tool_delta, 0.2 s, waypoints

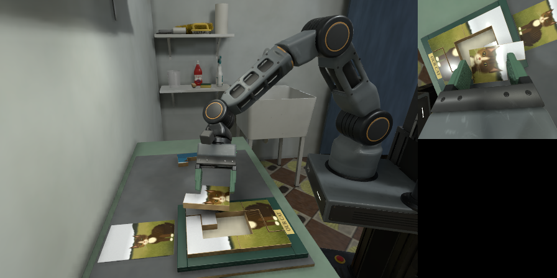R 13 323 461, -7 75 -66, -100 -1 10, 70. Camera 417, 0 39 92, 100 1 0

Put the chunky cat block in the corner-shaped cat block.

R520470522511503487491
